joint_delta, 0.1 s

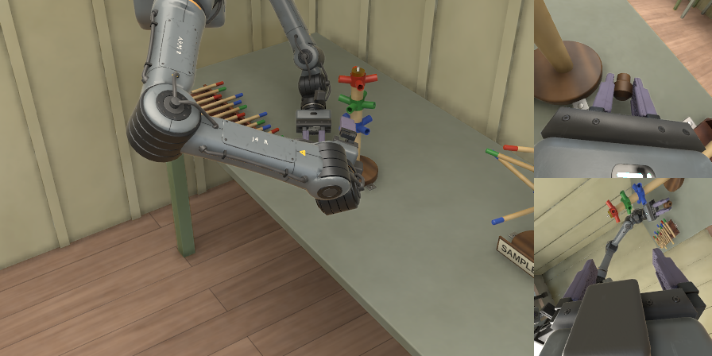R joints -35 72 7 105 -46 57 126, 309 -308 332, 11 98 -18, -33 -14 -93, 94. L joints 31 43 -92 80 -17 26 -162, 290 86 41, -5 -86 -51, -100 5 0, 30. Torso joints 538. Base. Camera 167 -1527 1156, 0 80 -59, 100 -2 -3

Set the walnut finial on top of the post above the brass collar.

R500500501500500500500500 L530561504635483381572470 B500500500
